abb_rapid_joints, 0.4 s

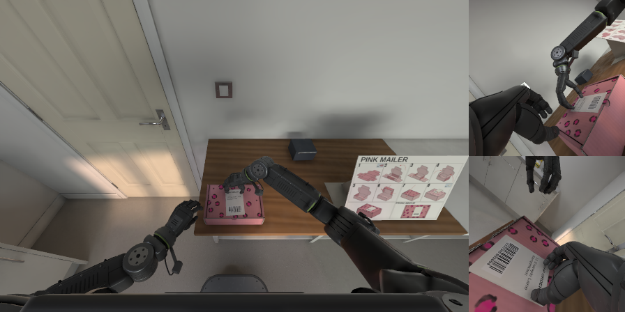R joints 35 22 -54 88 65 -63 -42, 462 0 952, 0 2 -100, 10 99 2, 45, tips 13 10 105, 18 68 105, 3 68 106, -11 69 102, -23 71 91. L joints -21 59 -39 134 122 28 -91, 340 130 1020, 54 -31 -79, -68 39 -62, 23, tips 13 -21 105, 18 -57 106, 3 -57 105, -10 -57 102, -23 -58 92. Torso joints 901. Base. Head 0 49. Camera 128 1 1569, 66 0 -75, 0 -100 0
T_ROB_R: MoveAbsJ [35.2,22.2,-54.3,87.9,64.7,-63.3,-41.8], vmax, fine, tool0;
T_ROB_R: g_MoveTo 45.0;
T_ROB_R: Set_thumb [12.9,10.3,104.9];
T_ROB_R: Set_index [17.6,68.0,105.2];
T_ROB_R: Set_middle [3.1,67.9,105.5];
T_ROB_R: Set_ring [-10.6,68.7,102.2];
T_ROB_R: Set_little [-22.7,70.5,91.5];
T_ROB_L: MoveAbsJ [-20.7,58.6,-38.9,134.2,122.3,27.6,-91.4], vmax, fine, tool0;
T_ROB_L: g_MoveTo 22.8;
T_ROB_L: Set_thumb [13.1,-21.3,104.6];
T_ROB_L: Set_index [17.5,-56.7,105.6];
T_ROB_L: Set_middle [3.4,-56.9,105.4];
T_ROB_L: Set_ring [-10.3,-57.1,102.3];
T_ROB_L: Set_little [-23.3,-58.5,91.7];
Set_torso [901.2];
Set_base [0.0,0.0,0.0];
Set_head [0.0,48.8];

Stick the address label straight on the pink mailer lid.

T_ROB_R: MoveAbsJ [33.2,26.6,-53.3,94.2,65.4,-64.0,-40.4], vmax, fine, tool0;
T_ROB_R: g_MoveTo 44.4;
T_ROB_R: Set_thumb [11.0,11.7,105.0];
T_ROB_R: Set_index [17.6,68.1,105.2];
T_ROB_R: Set_middle [4.1,68.9,105.5];
T_ROB_R: Set_ring [-10.7,69.2,102.2];
T_ROB_R: Set_little [-22.8,70.6,91.4];
T_ROB_L: MoveAbsJ [-21.0,58.6,-38.9,134.4,122.1,27.8,-91.4], vmax, fine, tool0;
T_ROB_L: g_MoveTo 23.0;
T_ROB_L: Set_thumb [13.0,-21.6,104.6];
T_ROB_L: Set_index [16.8,-56.8,105.6];
T_ROB_L: Set_middle [3.4,-57.5,105.2];
T_ROB_L: Set_ring [-10.3,-57.2,102.4];
T_ROB_L: Set_little [-23.6,-58.9,91.8];
Set_base [-0.1,0.0,0.0];
